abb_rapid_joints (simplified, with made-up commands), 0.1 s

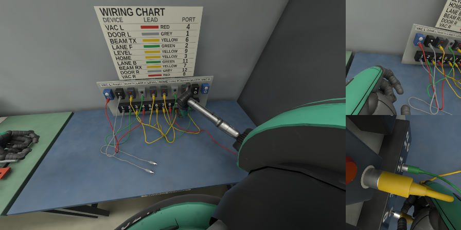R joints 21 34 -21 88 23 -77 149, 564 -321 64, 70 33 -64, -28 -69 -66, 2, tips 17 33 107, 18 55 110, 7 46 63, -10 44 56, -22 42 50. L joints 28 67 -29 87 121 -59 -3, 480 289 224, -22 -73 -65, -97 24 5, 11, tips 18 -28 106, 17 -65 108, 6 -43 74, -10 -40 66, -21 -39 60. Torso joints 386. Base. Head -28 45. Camera 78 -38 596, 61 -33 -72, -47 -88 1
T_ROB_R: MoveAbsJ [21.4,34.3,-20.9,88.0,23.2,-76.8,149.2], v10, fine, tool0;
T_ROB_R: g_MoveTo 2.2;
T_ROB_R: Set_thumb [17.0,33.2,107.3];
T_ROB_R: Set_index [18.4,55.1,109.9];
T_ROB_R: Set_middle [6.6,45.6,62.6];
T_ROB_R: Set_ring [-10.0,43.5,55.5];
T_ROB_R: Set_little [-22.0,41.6,50.5];
T_ROB_L: MoveAbsJ [28.3,67.5,-29.4,87.3,120.8,-58.6,-2.6], v10, fine, tool0;
T_ROB_L: g_MoveTo 11.4;
T_ROB_L: Set_thumb [17.8,-28.1,105.9];
T_ROB_L: Set_index [17.4,-65.4,108.2];
T_ROB_L: Set_middle [6.4,-43.4,73.9];
T_ROB_L: Set_ring [-10.0,-39.9,66.0];
T_ROB_L: Set_little [-21.2,-39.2,59.6];
Set_torso [385.7];
Set_base [0.0,0.0,0.0];
Set_head [-27.9,44.9];

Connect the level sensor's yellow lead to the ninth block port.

T_ROB_R: MoveAbsJ [22.1,34.3,-20.8,87.2,23.5,-76.8,148.7], v40, fine, tool0;
T_ROB_R: g_MoveTo 0.0;
T_ROB_R: Set_thumb [20.0,53.1,94.3];
T_ROB_R: Set_index [23.4,34.1,93.9];
T_ROB_R: Set_middle [6.6,45.5,62.7];
T_ROB_R: Set_ring [-10.2,43.8,55.4];
T_ROB_R: Set_little [-21.6,41.6,50.5];
T_ROB_L: MoveAbsJ [28.6,67.2,-29.6,87.2,120.6,-58.7,-2.4], v20, fine, tool0;
T_ROB_L: g_MoveTo 11.9;
T_ROB_L: Set_thumb [17.7,-27.3,106.7];
T_ROB_L: Set_index [17.4,-65.2,108.2];
T_ROB_L: Set_middle [6.4,-43.0,73.8];
T_ROB_L: Set_ring [-10.1,-40.1,65.4];
T_ROB_L: Set_little [-21.0,-39.2,59.7];
Set_base [0.1,0.0,0.0];
Set_head [-27.7,44.9];
